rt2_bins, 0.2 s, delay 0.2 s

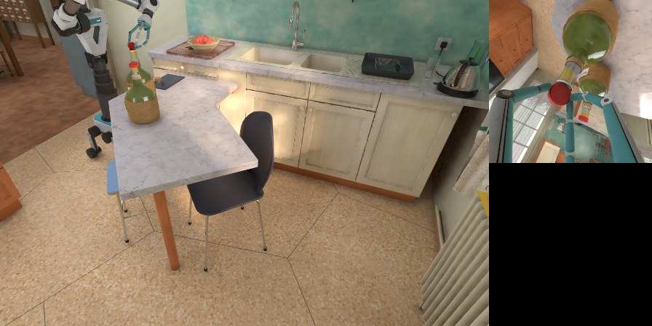R 628 -128 1101, 14 -73 -67, 98 19 0, 31, tips 0 -51 200, 4 3 199, -9 4 201. Base. Camera 2141 -1363 1611, -42 68 -60, 85 52 1

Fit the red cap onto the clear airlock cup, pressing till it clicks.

0 127 135 140 128 128 128 231 128 128 128 128 128 128 128 128 128 128 128 128
